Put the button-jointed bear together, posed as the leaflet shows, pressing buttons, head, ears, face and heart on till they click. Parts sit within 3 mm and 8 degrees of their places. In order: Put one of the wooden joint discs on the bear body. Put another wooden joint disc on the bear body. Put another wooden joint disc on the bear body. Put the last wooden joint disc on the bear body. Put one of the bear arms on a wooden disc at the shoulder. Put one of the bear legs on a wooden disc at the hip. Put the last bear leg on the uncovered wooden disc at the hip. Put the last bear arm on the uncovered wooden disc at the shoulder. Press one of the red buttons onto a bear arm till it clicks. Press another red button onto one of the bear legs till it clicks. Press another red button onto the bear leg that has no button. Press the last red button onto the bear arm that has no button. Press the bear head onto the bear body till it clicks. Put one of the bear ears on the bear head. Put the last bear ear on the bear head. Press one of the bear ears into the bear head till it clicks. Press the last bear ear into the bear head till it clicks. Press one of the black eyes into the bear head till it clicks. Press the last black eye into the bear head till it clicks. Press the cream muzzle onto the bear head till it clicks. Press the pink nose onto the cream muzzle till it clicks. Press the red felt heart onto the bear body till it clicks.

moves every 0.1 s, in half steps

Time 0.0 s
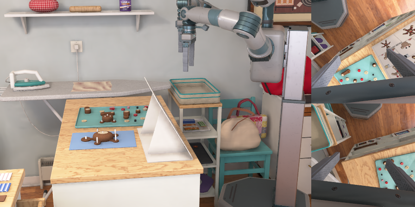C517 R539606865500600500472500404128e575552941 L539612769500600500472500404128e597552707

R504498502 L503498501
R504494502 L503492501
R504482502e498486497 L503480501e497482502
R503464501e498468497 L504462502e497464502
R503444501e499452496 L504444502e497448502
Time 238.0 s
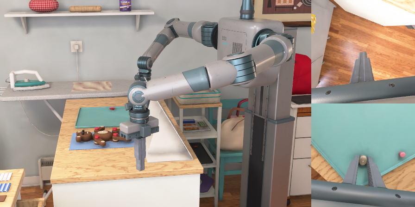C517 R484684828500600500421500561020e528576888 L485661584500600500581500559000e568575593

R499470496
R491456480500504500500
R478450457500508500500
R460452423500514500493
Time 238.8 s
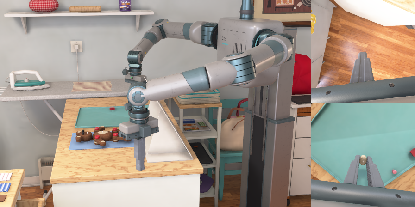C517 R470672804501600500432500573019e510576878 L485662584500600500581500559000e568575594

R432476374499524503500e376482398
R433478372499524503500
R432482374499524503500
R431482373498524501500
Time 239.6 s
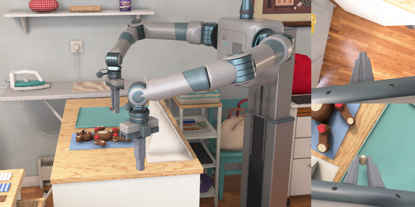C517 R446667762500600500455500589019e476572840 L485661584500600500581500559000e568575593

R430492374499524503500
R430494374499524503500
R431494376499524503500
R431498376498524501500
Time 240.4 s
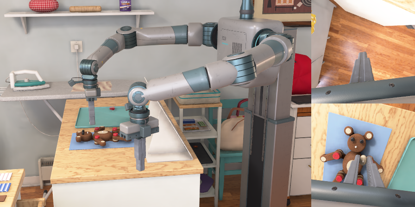C517 R423668720501600500481500598019e464576794 L485662584500600500581500559000e568575593

R466524443499514503500
R483518471
hold
hold
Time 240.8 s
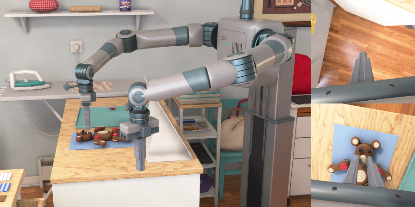C517 R420671714500600500486500599021e464579784 L485662584500600500581500559000e568575593

R501500502500500500504
R501500502500500500504
R501498502500500500504
hold
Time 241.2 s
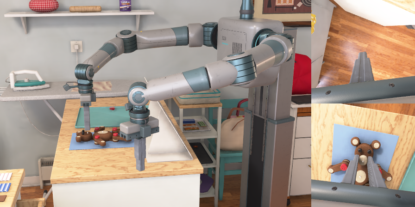C517 R419672714500600500486500599024e464580784 L485662584500600500581500559000e568575593

R502498503500500500504
hold
hold
R503498501500500500504
hold
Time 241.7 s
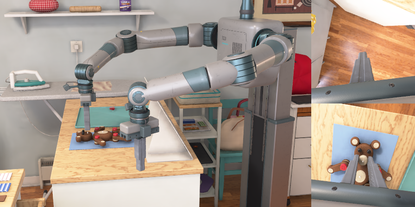C517 R419672714500600500486500599025e464580784 L485662584500600500581500559000e568575593

R503498501
R501506502
R501514502
R501520502
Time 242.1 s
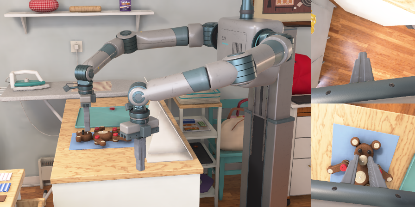C517 R419673714500600500486500599026e464580783 L485662584500600500581500559000e568575593

R501520502
R501520502
R501520502
R501522502
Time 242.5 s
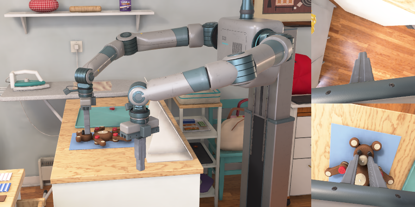C517 R419676714500600500486500599026e464582782 L485661584500600500581500559000e568575593

R501522502
R503520501
R503518501
R503508501e502502492
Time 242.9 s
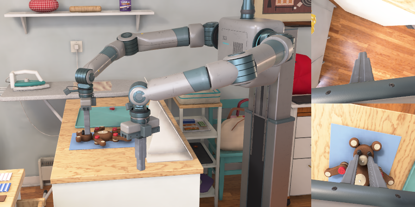C517 R419677714500600500486500599026e464583782 L485661584500600500581500559000e568575593

R503496501e500494493
R503490501
R503486501
hold
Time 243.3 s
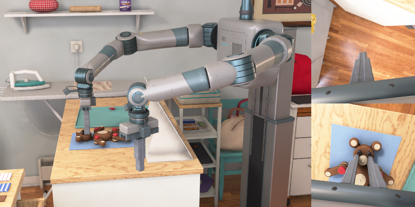C517 R419676714500600500486500599026e464582782 L485662584500600500581500559000e568575593

hold
hold
hold
hold
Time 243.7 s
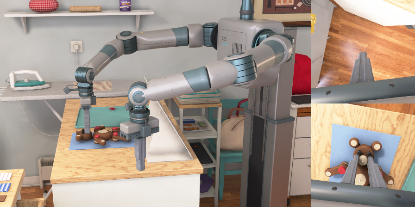C517 R419675714500600500486500599026e464581783 L485661584500600500581500559000e568575593

hold
hold
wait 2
R502500503
R502504503
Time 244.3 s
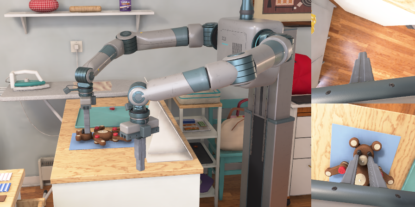C517 R419675714500600500486500599026e464581783 L485662584500600500581500559000e568575593

hold
hold
R503498501
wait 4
R504498502
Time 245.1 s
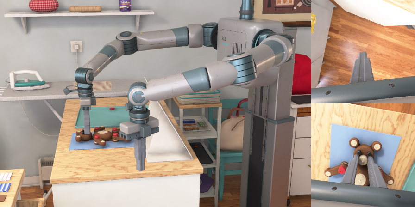C517 R419676714500600500486500599026e464581782 L485662584500600500581500559000e568575593

hold
hold
R502496503
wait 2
R502496503500500500510
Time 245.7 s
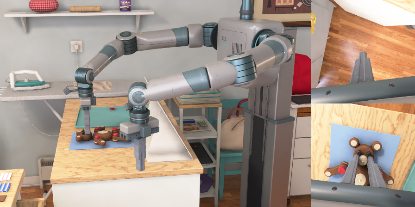C517 R419676714500600500486500599026e464581783 L485662584500600500581500559000e568575593

R502498503500500500508
hold
hold
R503488501
R503468501
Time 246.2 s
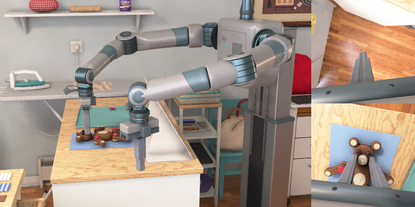C517 R419676714500600500486500599034e464581783 L485662584500600500581500559000e568575593

R507452514500498500500
R516448542500492500500
R526454574500482500500
R535464606500474500500
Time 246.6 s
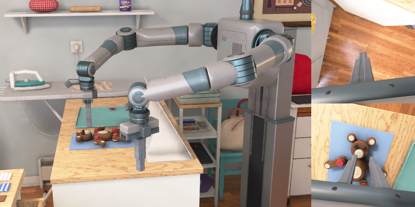C517 R421668720500600500482500598034e464576791 L485662584500600500581500559000e568575593

R541474625500468500500
R546482633500464500500
R548488636499462498500
R548490636501462497500e533488627 Le490504507
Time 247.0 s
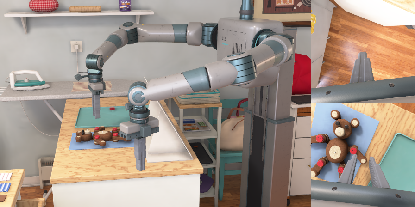C517 R428665741499600500463500593034e466573814 L485661584500600500581500559000e568575593

R548494636501464497500e541492625
R548496636502464499500e545492617
R548498636502464499500
R548500636502462499500
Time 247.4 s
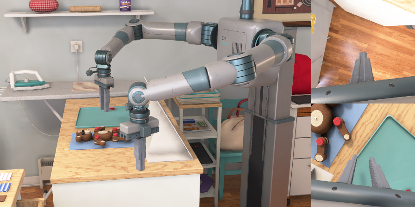C517 R436664764499600499444500583034e474571837 L485662584500600500581500559000e568575593

R547502637502462499500
R547504635502462499500
R547504635500464500500
R547506635500464500500
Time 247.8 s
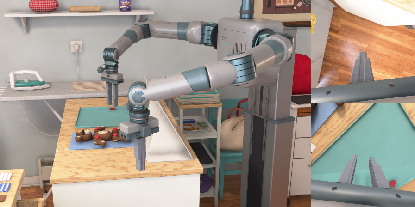C517 R443665787499600500427500568034e487572857 L485661584500600500581500559000e568575593

R547508635502464499500
R547510635502462499500
R547512635502462499500
R547516635502464499500
